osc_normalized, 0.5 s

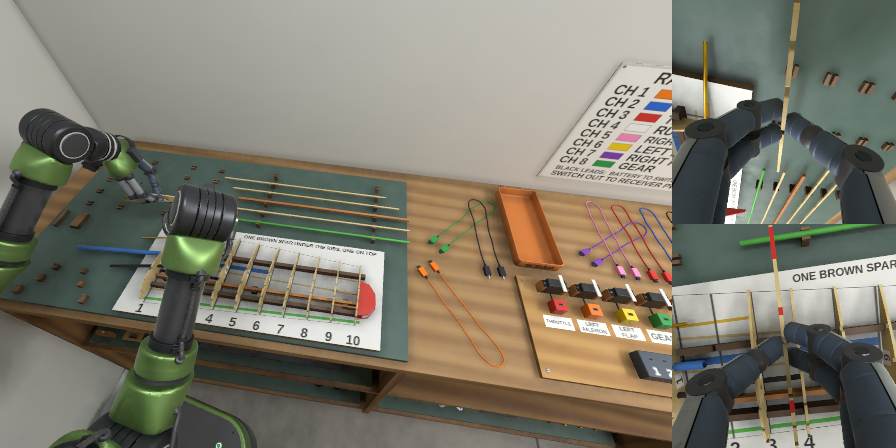R 501 -128 108, 37 7 -93, 15 -99 -1, 0, tips 0 -7 146, 12 8 147, -12 9 146. L 575 101 95, 7 -20 -98, 94 33 0, 0, tips 0 8 145, 12 -8 146, -12 -8 147. Base. Camera 225 -468 650, 59 17 -79, 33 -94 4

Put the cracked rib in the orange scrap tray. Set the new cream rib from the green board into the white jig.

[0.405, -0.620, 0.066, 0.004, -0.004, -0.084, 1.00, 0.000, 0.000, 0.000, 0.000, 0.000, 0.000, 0.000, 0.000, 0.000, -0.091, 0.264, 0.047, 0.005, 0.007, 0.278, 1.00, 0.000, 0.000, 0.000, 0.000, 0.000, 0.000, 0.000, 0.000, 0.000, 0.000, 0.000, 0.000]
